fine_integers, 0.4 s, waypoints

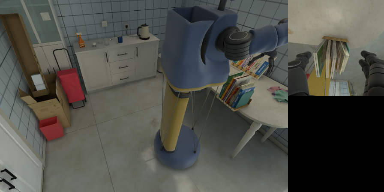R 589 6 1100, -21 -5 -98, 30 -95 -1, 150, tips 0 -87 177, 15 86 178, -15 85 178. Base. Camera -595 -983 1754, 14 75 -64, 99 -17 1
58921,554,110024,30668,4794,-3368,15040,0,-8724,17707,1517,8594,17779,-1517,8539,17830,0,0,0

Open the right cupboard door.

58966,521,110011,30682,4793,-3369,15028,0,-8715,17710,1517,8599,17774,-1517,8530,17838,339,-1261,-603
